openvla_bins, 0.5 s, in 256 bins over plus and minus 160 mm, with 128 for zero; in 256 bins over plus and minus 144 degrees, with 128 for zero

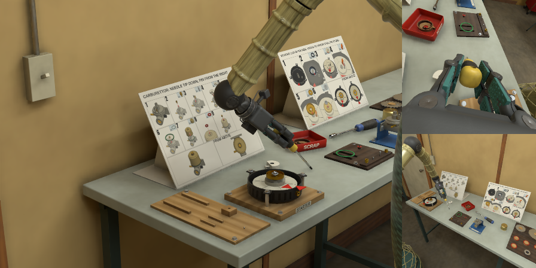R 239 7 1996, 70 51 51, 41 31 -86, 32. Camera 809, -1 -94 -34

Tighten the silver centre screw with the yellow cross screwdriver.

125 129 128 126 126 133 0
